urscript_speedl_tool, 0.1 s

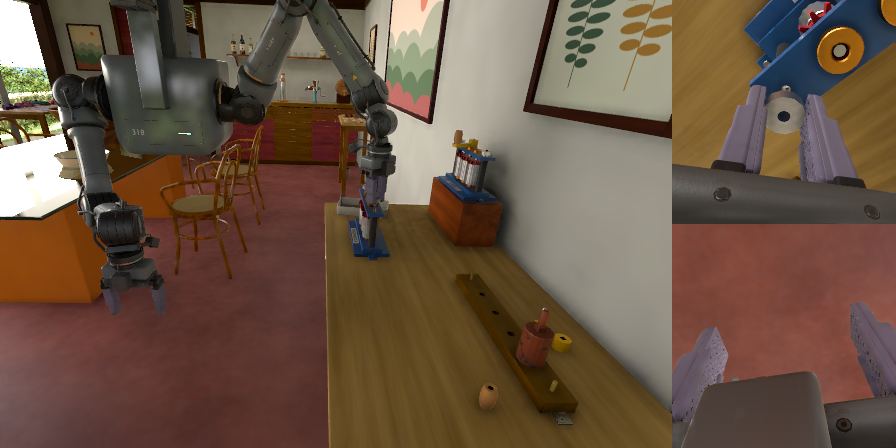R -446 519 662, 0 100 0, -100 0 -3, 94. L 125 321 938, 0 100 0, 77 0 64, 27. Base. Camera 1303, 1 40 92, 100 -4 0

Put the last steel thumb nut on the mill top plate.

speedl(in_tool([0.000, 0.000, 0.000, 0.00, 0.00, 0.00]), a=5) # right
rq_move(0) # right
speedl(in_tool([0.000, 0.004, 0.021, 0.00, 0.00, 0.00]), a=5) # left
rq_move(211) # left
set_base([0.000, 0.000, 0.00])
